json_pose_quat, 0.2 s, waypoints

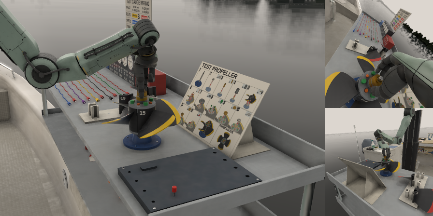R 651 -15 1089, 0 0 -100, 43 90 0, 46, tips 19 24 149, 31 88 150, 8 89 150, -13 49 79. Base. Camera 149 -1184 1466, 42 84 -33, 89 -45 1
{"arm": {"position": [0.651, -0.015, 1.089], "rotation": [0.001, 0.219, 0.976, 0.000], "gripper": 0.046, "thumb": [0.019, 0.024, 0.149], "index": [0.031, 0.088, 0.150], "middle": [0.008, 0.089, 0.150], "ring": [-0.013, 0.049, 0.079]}, "base": [0.000, 0.000, 0.000]}

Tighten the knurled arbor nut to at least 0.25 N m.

{"arm": {"position": [0.650, -0.014, 1.089], "thumb": [0.019, 0.023, 0.149], "index": [0.030, 0.088, 0.150], "middle": [0.008, 0.089, 0.149], "ring": [-0.013, 0.048, 0.079]}}
